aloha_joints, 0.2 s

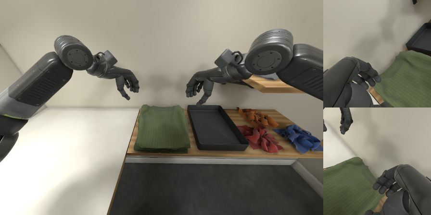R joints 121 50 -82 106 91 -66 38, 520 -123 285, 8 21 -97, 88 43 17, 40, tips 15 19 124, 21 75 125, 4 75 125, -13 75 121, -27 77 109. L joints 100 41 -57 94 80 -78 28, 578 128 276, 8 -21 -97, -88 44 -17, 40, tips 15 -20 124, 21 -75 125, 4 -75 125, -13 -75 121, -28 -77 109. Torso joints 189. Base. Head 0 26. Camera 165 0 489, 82 0 -57, 0 -100 0
[1.753, 0.707, -1.002, 1.641, 1.390, -1.358, 0.488, 0.42, 0.015, -0.020, 0.124, 0.021, -0.075, 0.125, 0.004, -0.075, 0.125, -0.013, -0.075, 0.121, -0.028, -0.077, 0.109, 2.114, 0.874, -1.432, 1.857, 1.596, -1.150, 0.666, 0.42, 0.015, 0.019, 0.124, 0.021, 0.075, 0.125, 0.004, 0.075, 0.125, -0.013, 0.075, 0.121, -0.027, 0.077, 0.109, 0.189, 0.000, 0.000, 0.000, 0.001, 0.451]

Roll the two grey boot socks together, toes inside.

[1.774, 0.706, -1.006, 1.652, 1.403, -1.380, 0.377, 0.41, 0.015, -0.020, 0.124, 0.021, -0.075, 0.125, 0.004, -0.075, 0.125, -0.013, -0.075, 0.121, -0.027, -0.077, 0.109, 2.132, 0.875, -1.425, 1.869, 1.610, -1.177, 0.557, 0.42, 0.015, 0.019, 0.124, 0.021, 0.075, 0.125, 0.004, 0.074, 0.125, -0.013, 0.076, 0.121, -0.027, 0.078, 0.109, 0.189, 0.000, 0.000, 0.000, 0.003, 0.453]
